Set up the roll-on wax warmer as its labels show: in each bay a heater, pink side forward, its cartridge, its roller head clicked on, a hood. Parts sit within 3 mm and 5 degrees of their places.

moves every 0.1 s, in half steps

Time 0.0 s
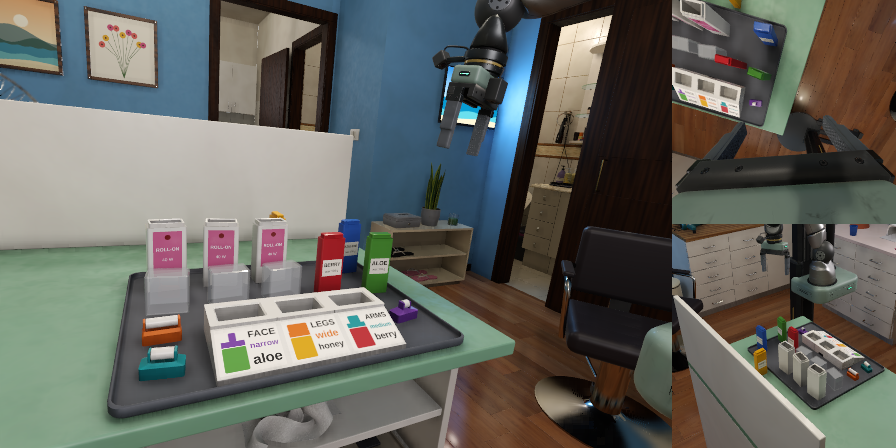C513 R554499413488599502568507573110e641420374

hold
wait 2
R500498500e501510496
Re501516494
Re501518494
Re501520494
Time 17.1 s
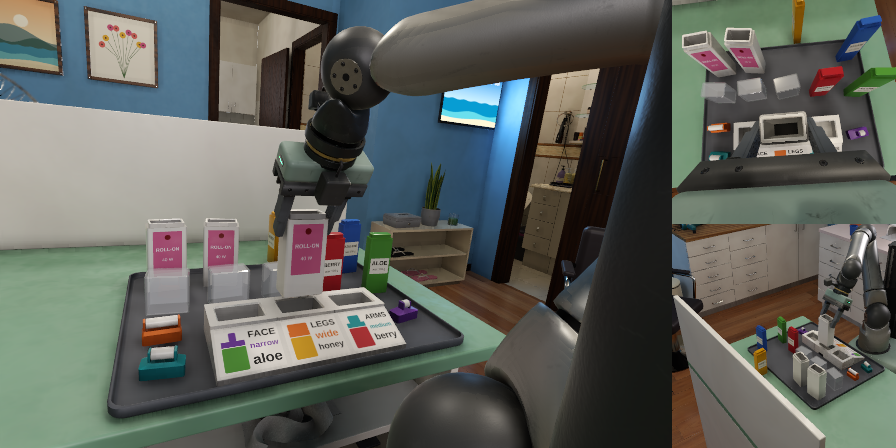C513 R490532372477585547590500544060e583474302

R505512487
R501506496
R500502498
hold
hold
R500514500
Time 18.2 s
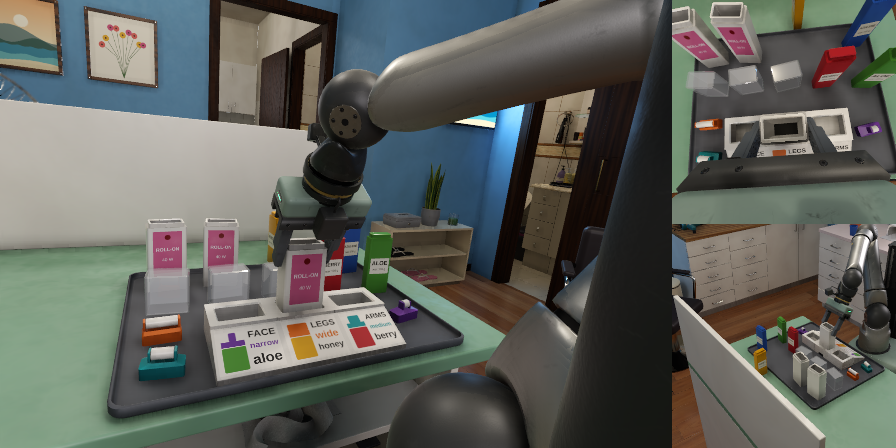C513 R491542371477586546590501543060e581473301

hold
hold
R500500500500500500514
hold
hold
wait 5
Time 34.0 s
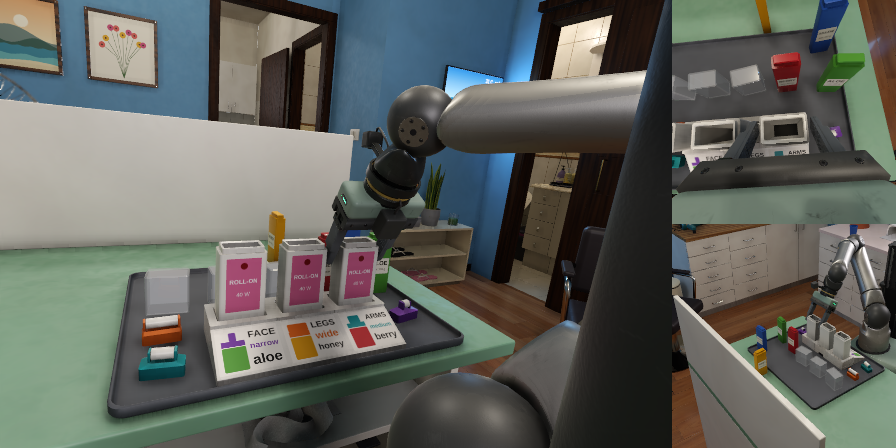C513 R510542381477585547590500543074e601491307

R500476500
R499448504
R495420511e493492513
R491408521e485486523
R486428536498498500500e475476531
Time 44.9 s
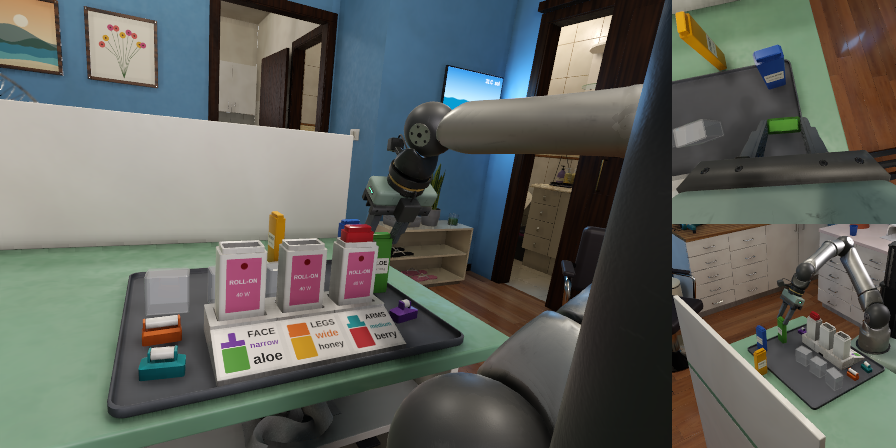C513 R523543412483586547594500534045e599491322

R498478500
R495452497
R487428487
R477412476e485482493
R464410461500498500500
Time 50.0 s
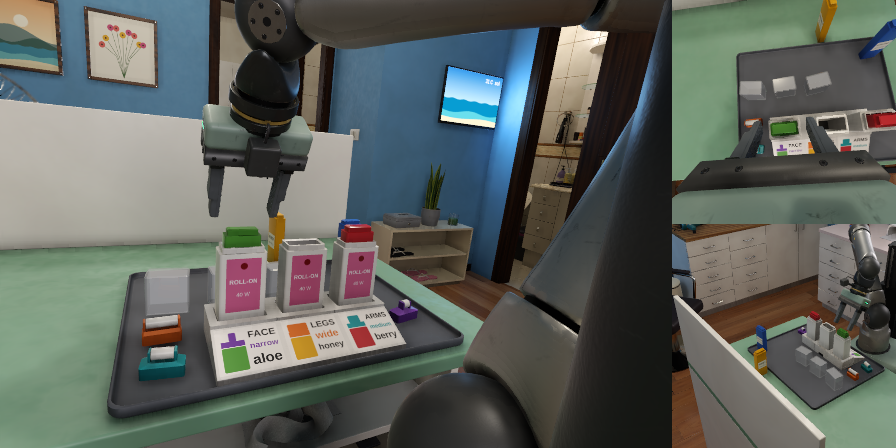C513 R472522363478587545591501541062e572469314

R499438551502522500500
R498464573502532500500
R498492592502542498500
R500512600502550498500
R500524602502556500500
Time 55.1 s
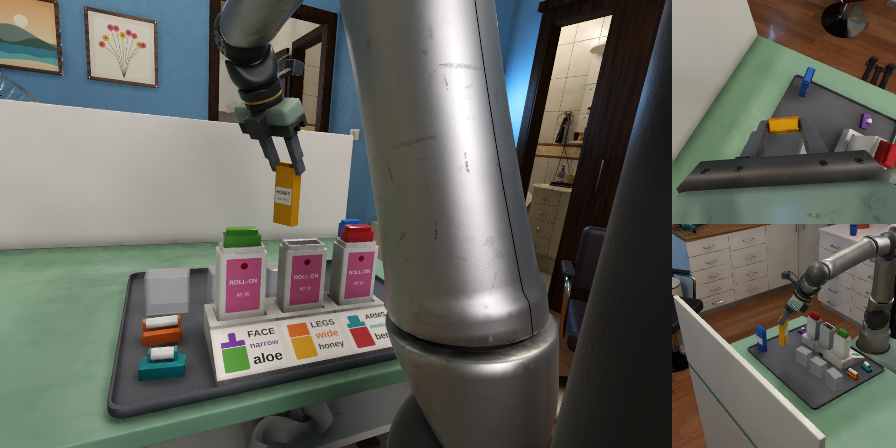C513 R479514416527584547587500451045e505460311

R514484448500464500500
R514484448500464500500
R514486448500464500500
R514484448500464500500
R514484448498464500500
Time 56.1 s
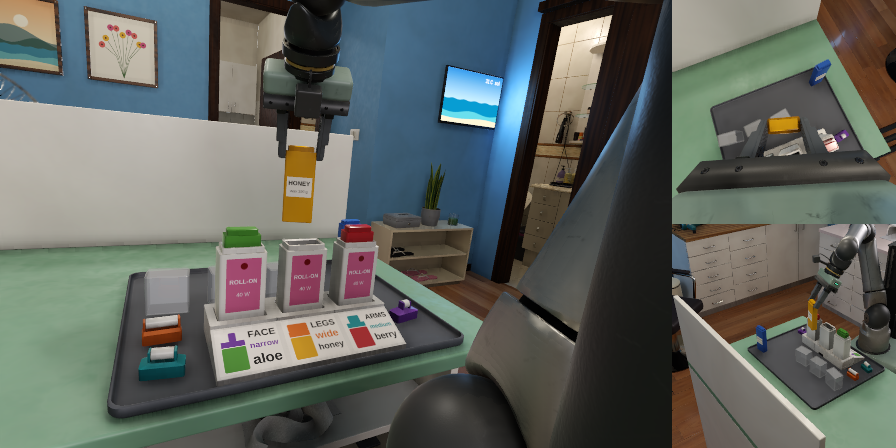C513 R487506386491584553598500518045e568466310

R517486434500464502500
R517490432500466502500
R515502440498472500500
R512512454498480500500
R506514475498488500500e526520510
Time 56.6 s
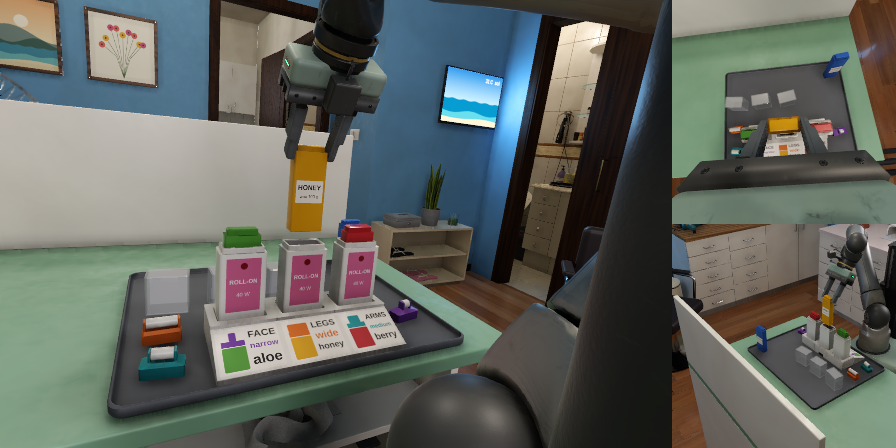C513 R491506371477584549590500543045e586477310

R502512490
R498508500
R500502500
hold
hold
R500512500
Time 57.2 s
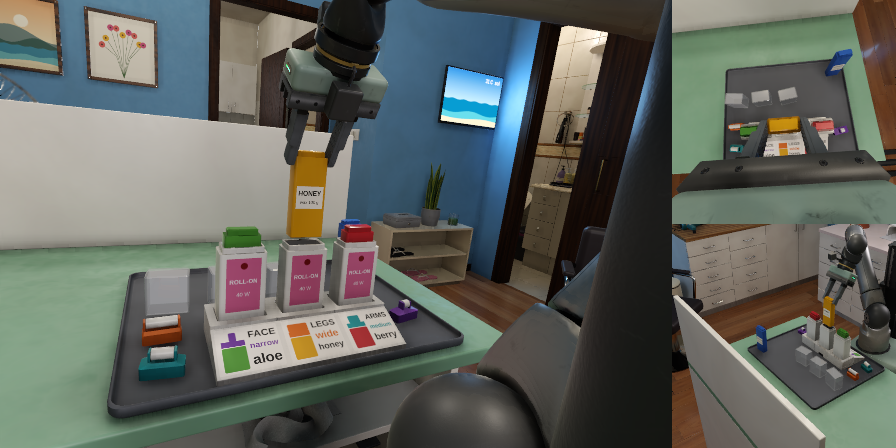C513 R491507370476584548590500544045e588478312

R500528500502500500500
R500542500
R502550500
R500570502
R500580502
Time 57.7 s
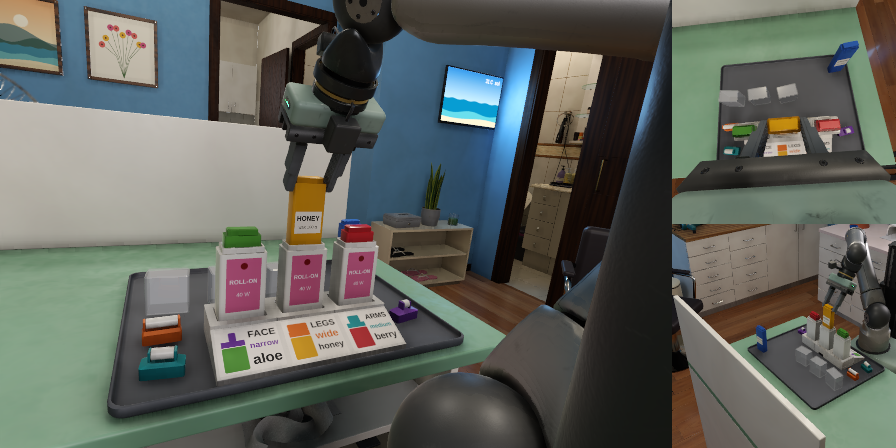C513 R491517370476584549590500544045e590480310

R500582502e503504503
R500578500e501502504
R500564500e496498501
R500548502e494496501
R500532502e493498503
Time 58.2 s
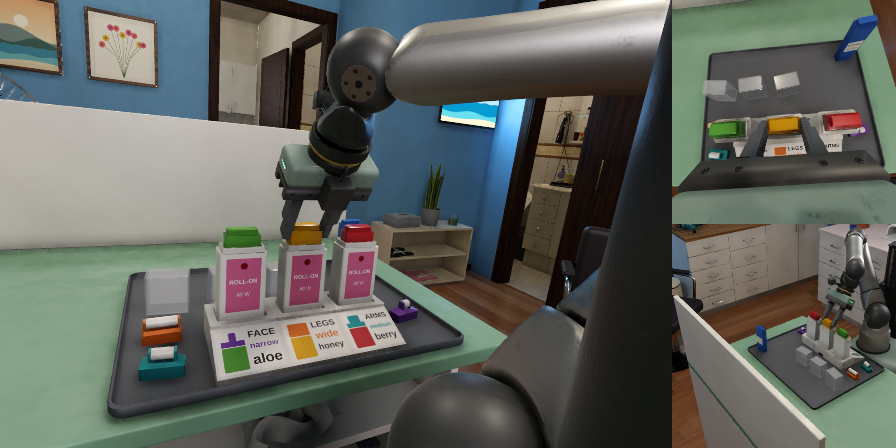C513 R491533370476583549590500544045e590480310

hold
R500510500
R500504500
R500502500
hold
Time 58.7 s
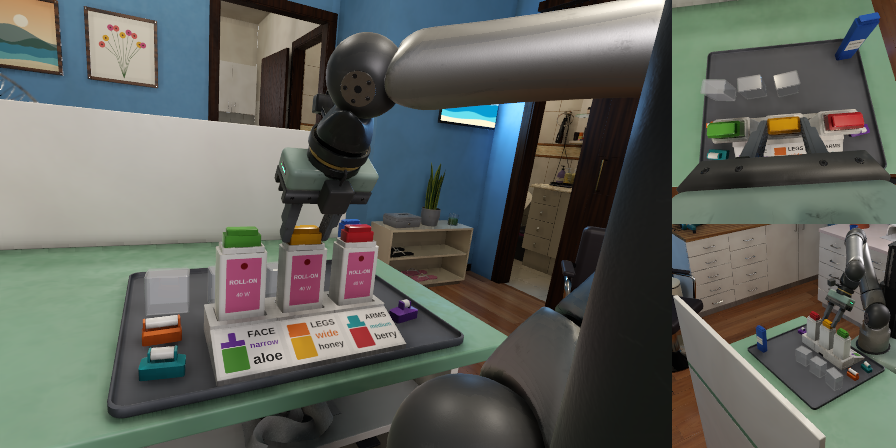C513 R491533370476584549590500544045e590481310

hold
R500504500498500500517
hold
hold
hold
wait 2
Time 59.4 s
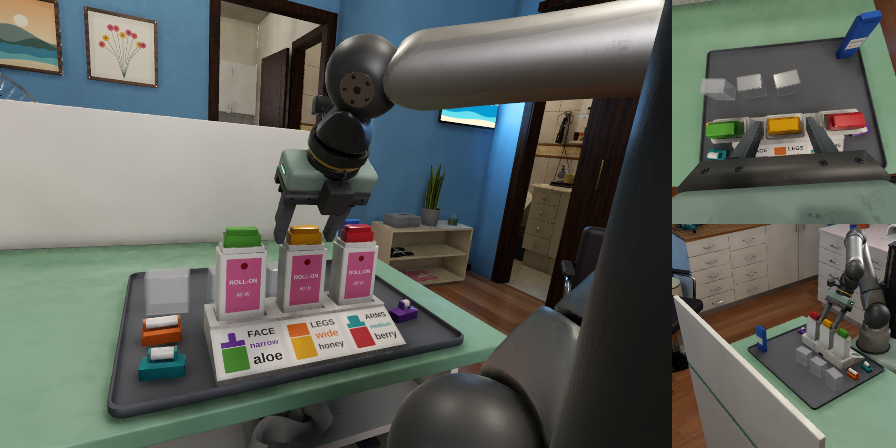C513 R491533370476584549590500544062e590480310

R500478500
R500456498
R497444493
R496448483500502500500
R489478459498504498500
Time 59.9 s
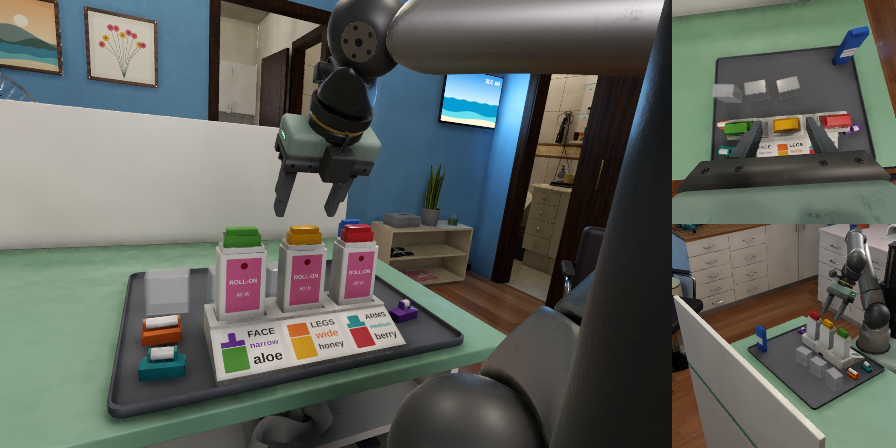C513 R491523368476584549590500543062e590480310

R481512436497504497500
R471538428496506499500e483486494
R463554426496506499500
R450562429497506497500
R440562439494508499500
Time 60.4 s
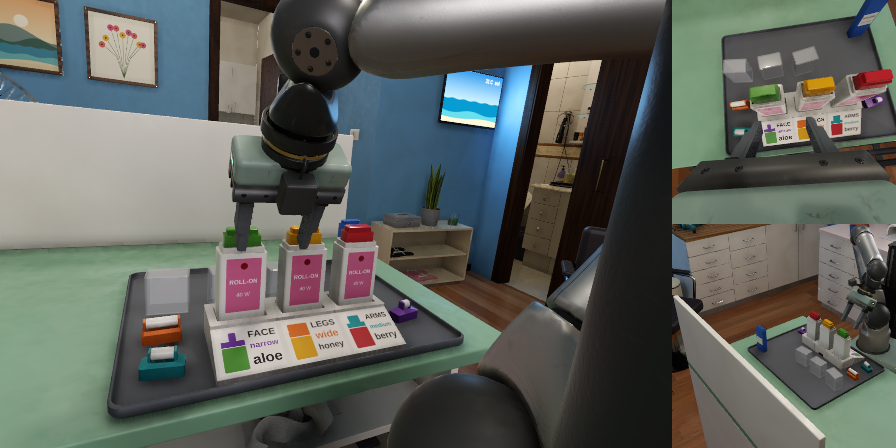C513 R482533350481586548592500538062e582474307

R431562452494508499500
R425562461494508499500
R420560472496506499500
R420556482496504499500
R436548492
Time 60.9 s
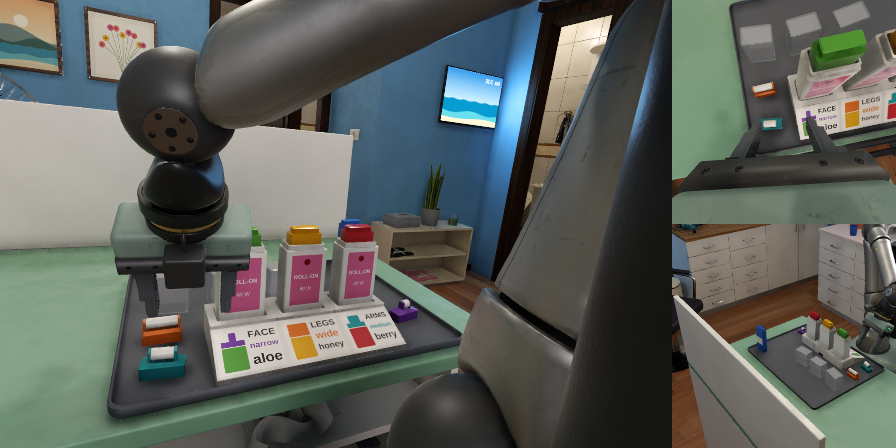C513 R461549340486588545595499531062e552460305

R458540497498502502500
R482526500
R494516501
hold
hold
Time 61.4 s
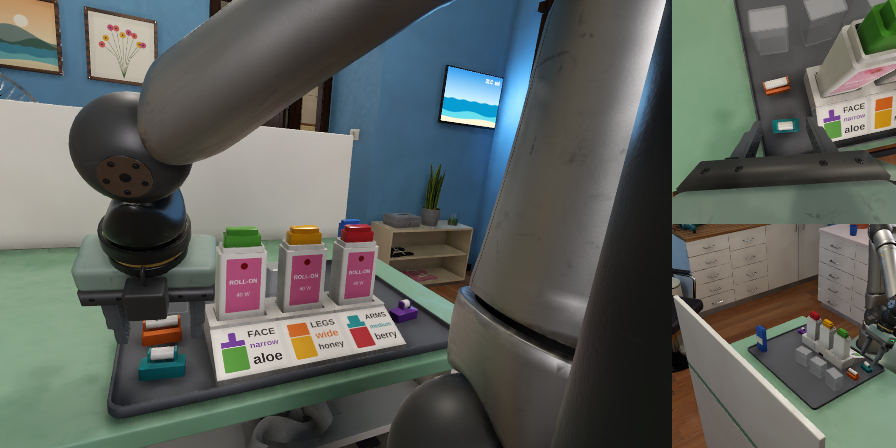C513 R456556339486588544595500530062e541458304

hold
R502520500500500500497
R502542500
R500548500
R500542500
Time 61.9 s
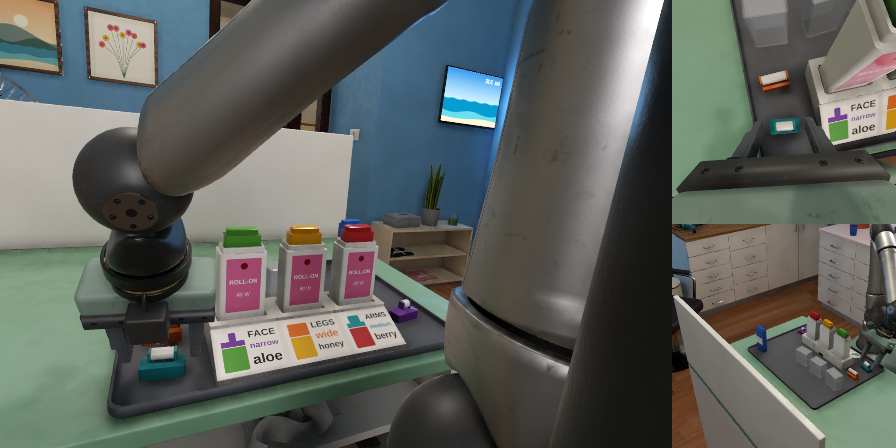C513 R456563340486588545595500530059e536457303

R500526500
hold
hold
R500500500500500500476
hold
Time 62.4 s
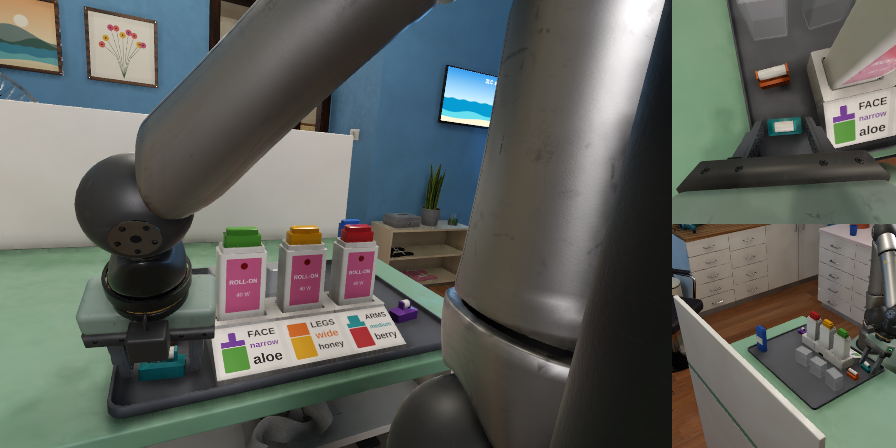C513 R456566340486588545595500530046e534457303

hold
hold
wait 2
R502480500
R502456500
R503430503
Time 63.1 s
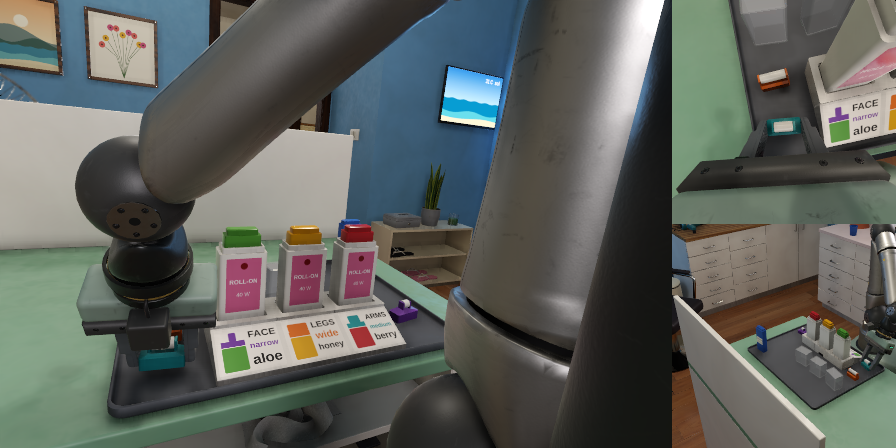C513 R456562340486588545595500530046e538457303

R505412505
R512400509500498500500e568514515
R517400514e564516516
R526406520e561518512
R535410526500498498500
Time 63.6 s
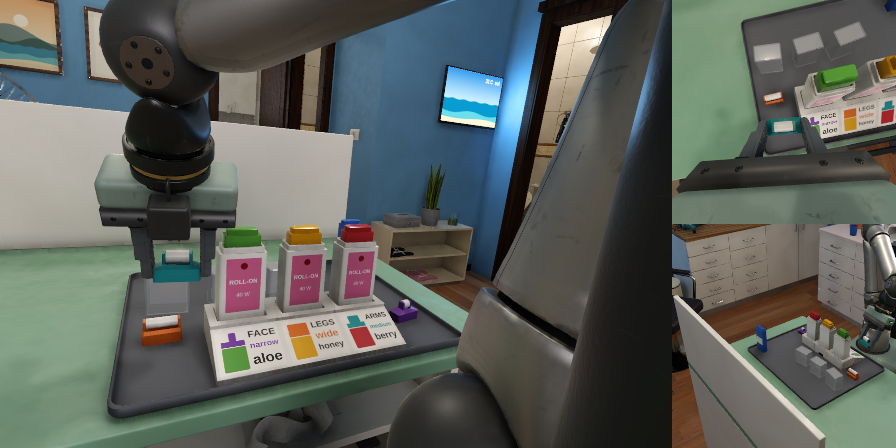C513 R460536343485588544595500532046e556461306

R547420537
R557434546500496500500
R568452552502494500500
R578470556502494500500
R579490559500496500500e570540507
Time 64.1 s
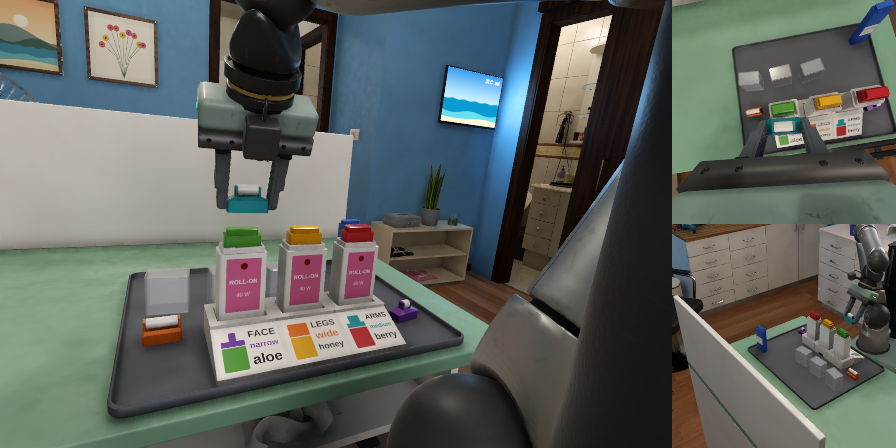C513 R477520355483588544593500536046e575469308

R581502559500496500500
R581508559500494498500
R583510559500494498500
R579514561500494500500
R576514556500496500500
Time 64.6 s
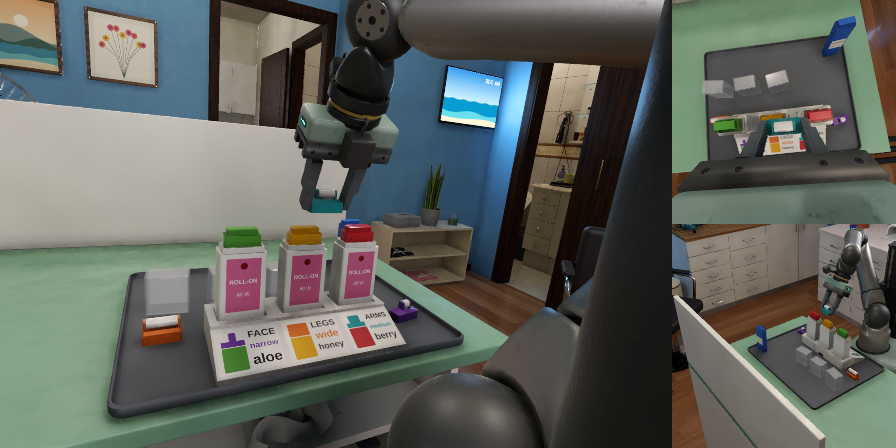C513 R499522372480589542591501541046e592482308

R562514544500496500500e538538504
R544512532e528528504
R525510518e514514501
R510506508e504506499
hold
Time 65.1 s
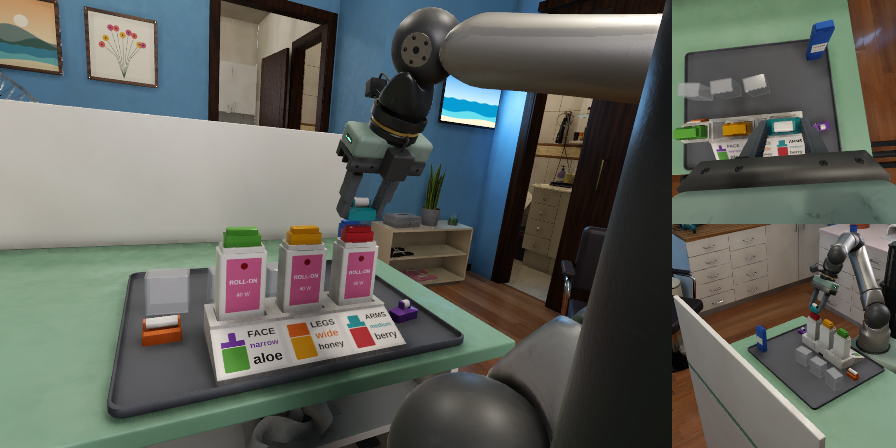C513 R510525379480589542590501543046e598488309

R500502500
hold
R500500500
R500500500
R500508500
R500518500
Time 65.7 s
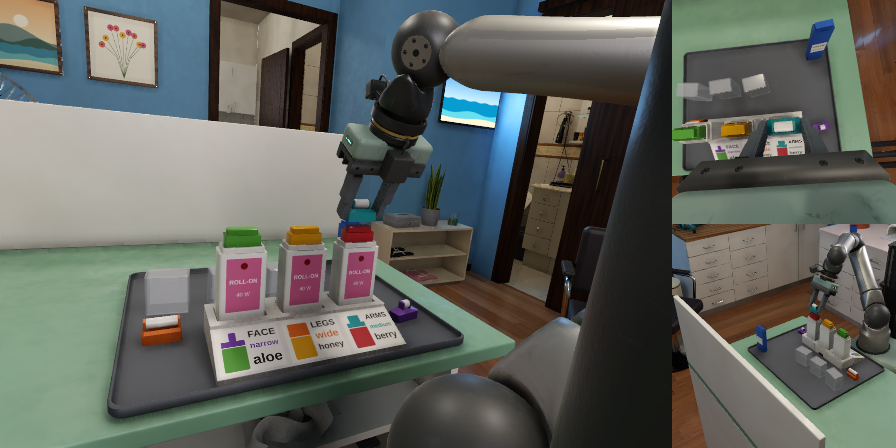C513 R510526379480589542590501543046e598488309

R500522500
R500522500
R500526500
R500530500
R500528500498500498500
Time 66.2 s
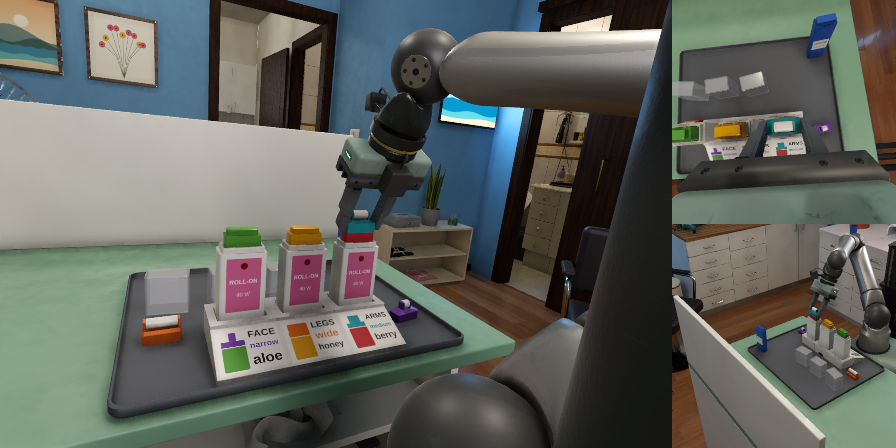C513 R510529379479588543590501543046e599489308

R500520500
R500512500
R500502500
R500492500
R500482500
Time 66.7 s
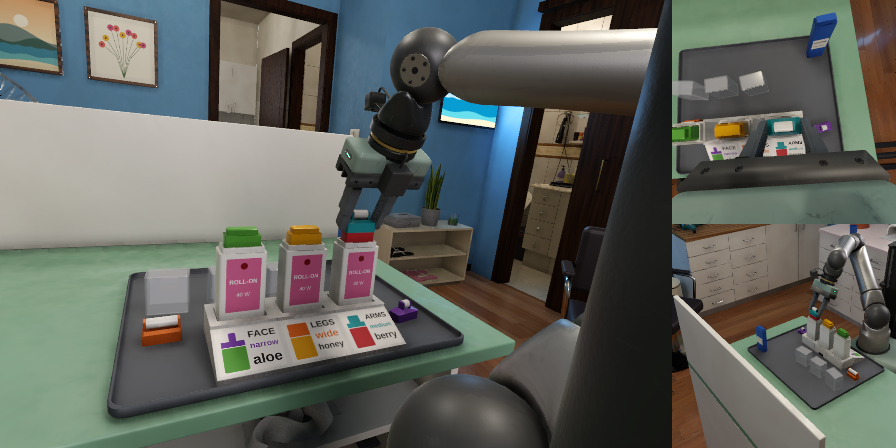C513 R510529379480588542590500543046e599489308

R498484500
R500492500
hold
hold
R500508500
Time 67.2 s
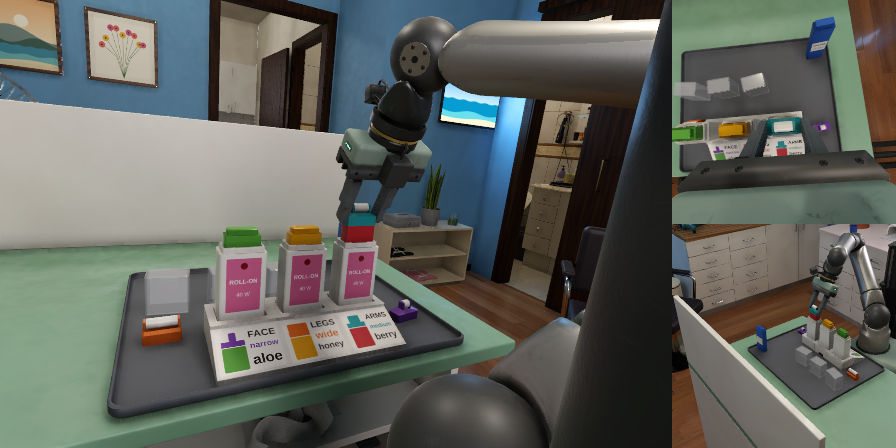C513 R510527379480589542590500543046e598488308

R500514500
R500512500
R500506500
hold
hold
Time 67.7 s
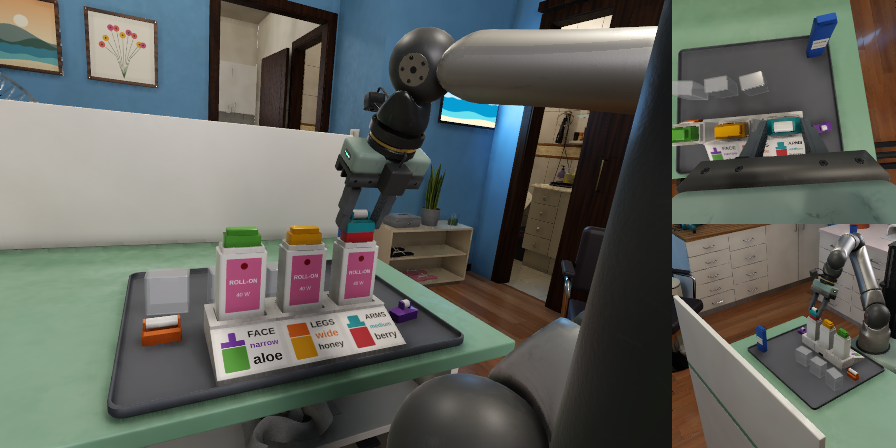C513 R510529380480588542590500543046e599488308

R500502498500500500514
hold
R500500500
hold
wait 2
R500480500
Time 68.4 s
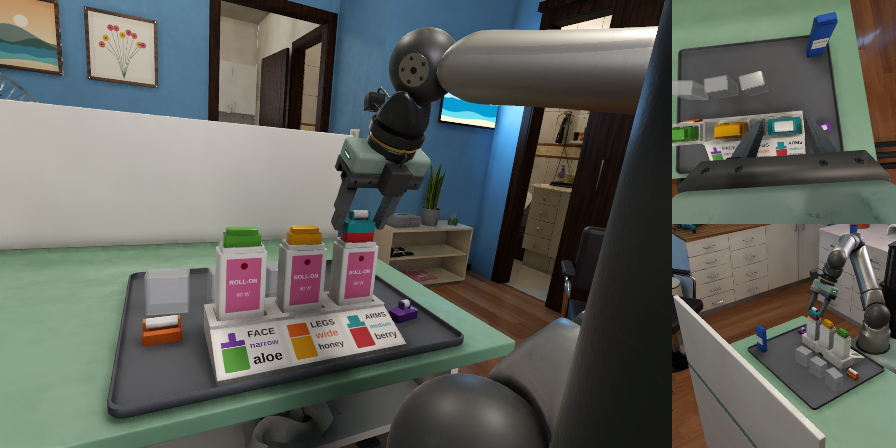C513 R510529379480588542590500543060e599488308

R500456500
R506430501500498500500e496496507
R513420505e498498510
R528434510500494500500
R544464514500490500500
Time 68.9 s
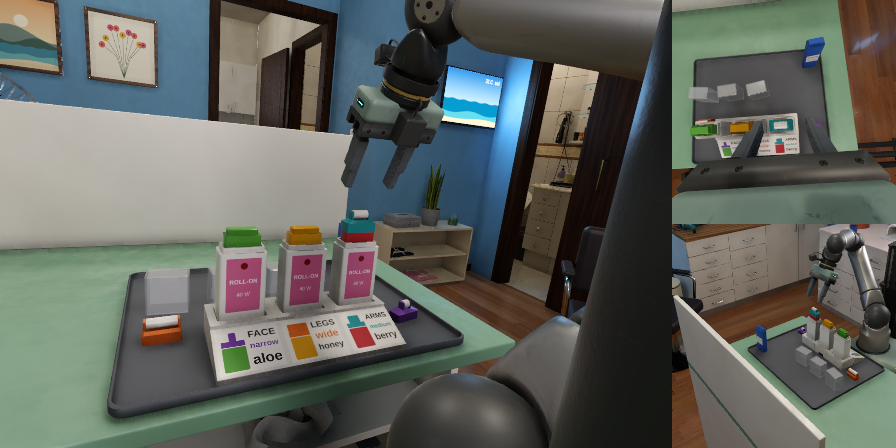C513 R513513380479588542589500545060e598488309

R563506520502486500500
R569544521502484500500
R563570520502486500500
R548586515500490500500
R535596510500494500500
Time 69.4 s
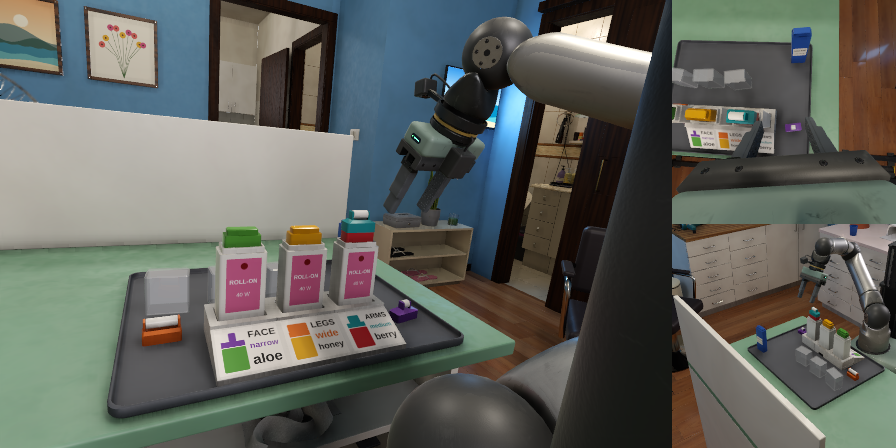C513 R529525386473588539583500556060e610505308

R523600507500496500500e536570504
R514600503e533576516
R505598503e528570514
R502578500e517548506
R500558500e510530500
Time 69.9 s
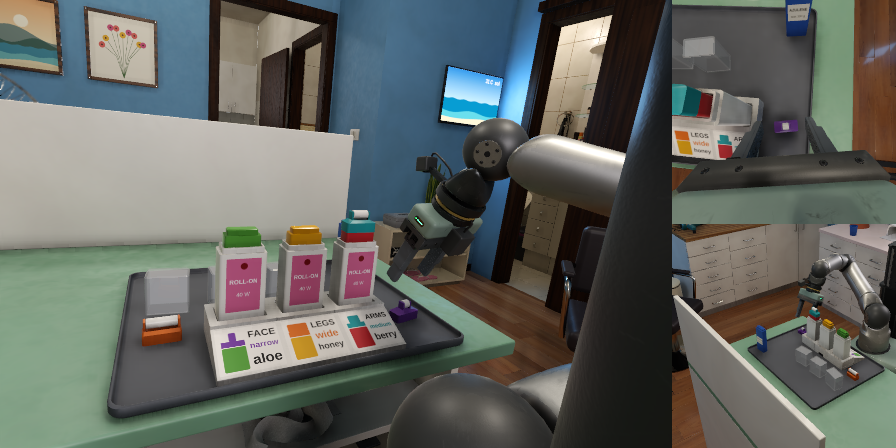C513 R533551387472588539582501558060e618523310

R500534498e507524504
R500518500e506524510
hold
R500502500
hold
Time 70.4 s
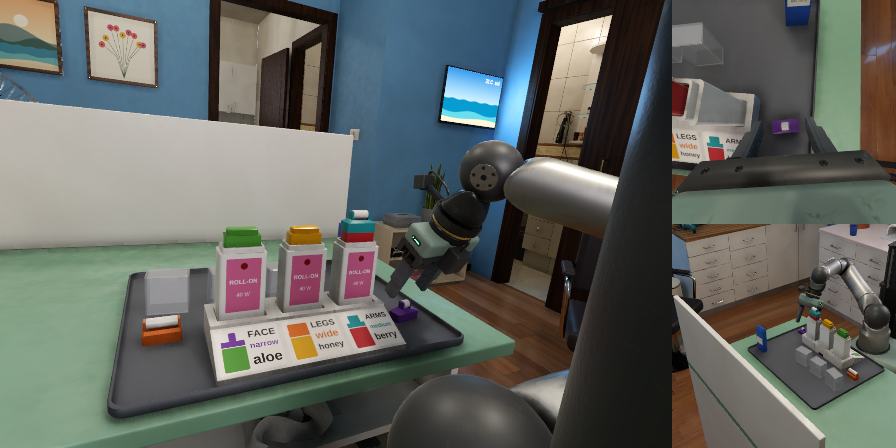C513 R533556387472588539582500558060e619527311

hold
R500520500500498500500
R500542500500496500500
R500548500
R500542500e506522499
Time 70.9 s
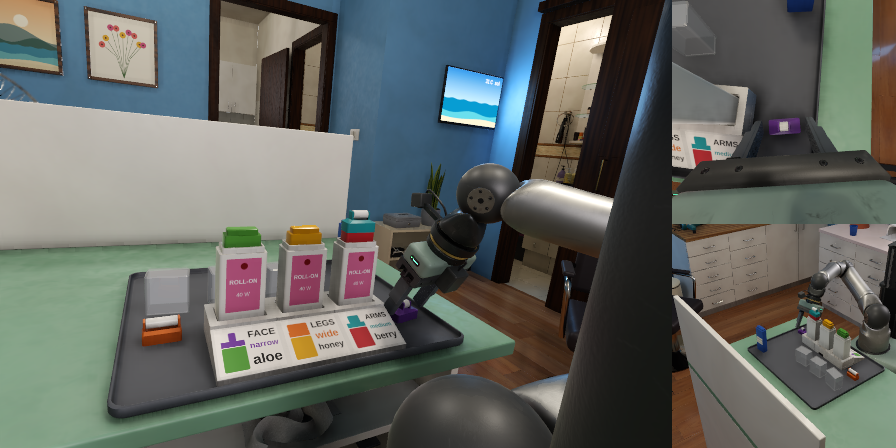C513 R533564387472588538581500559060e620530311

R500524500e501514504
hold
hold
R500500500
R500500500500500500475
hold
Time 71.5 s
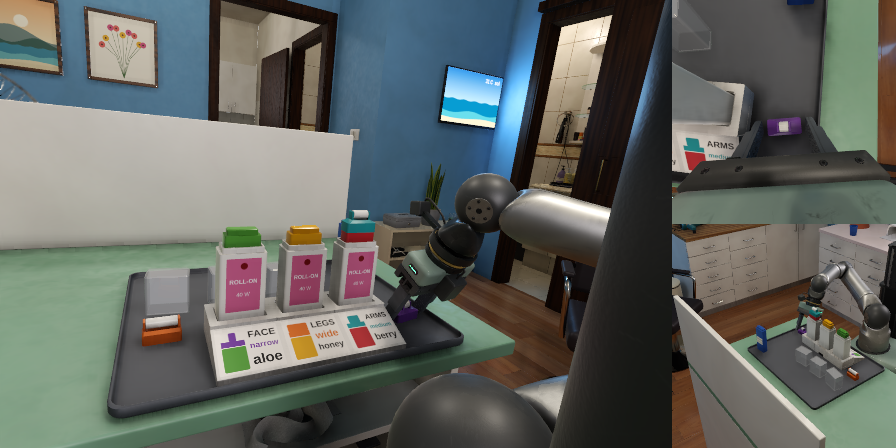C513 R533566387472588538581500559047e621532311

hold
hold
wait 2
R500478500
R500454500
R498428500
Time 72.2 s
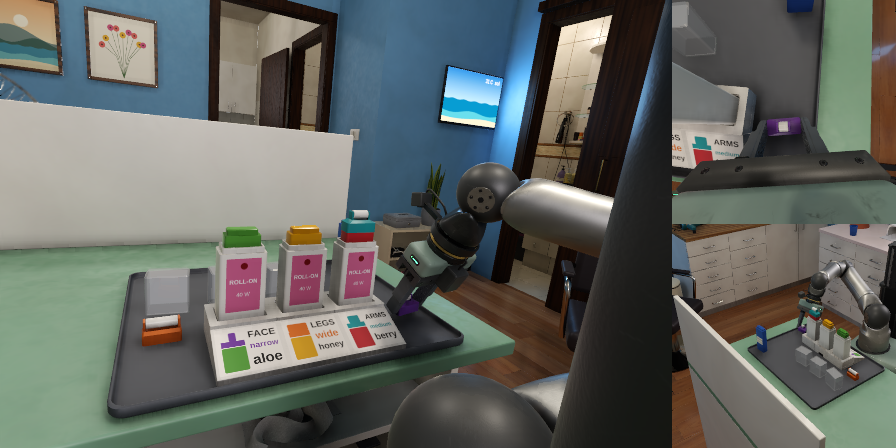C513 R533561387472588538581500559046e620529311

R498408500500500500500e482436490
R496396499e476424487
R492394500e476434499
R487396503e476448517
R479396503500502500500e474456533
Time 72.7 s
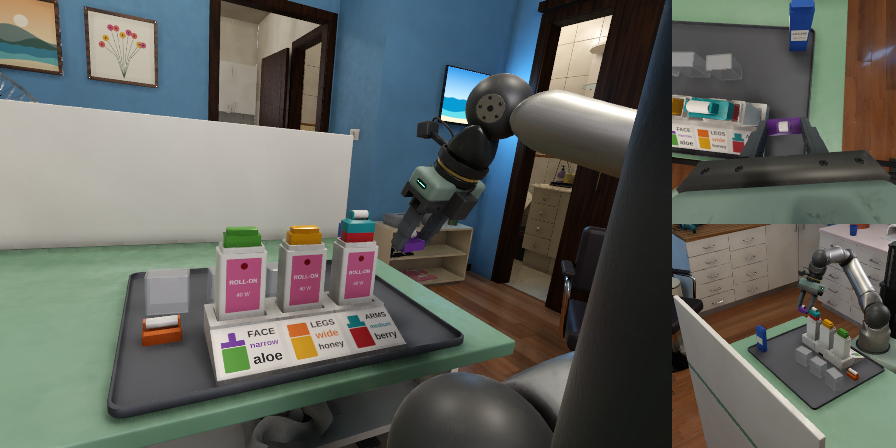C513 R531534387472588538581500559046e614513311

R464402504e467448536
R450412503500502500500e458436532
R434438500500504500500e455434527
R421466497500506500500e452438524
R408494490502508500500e450442522
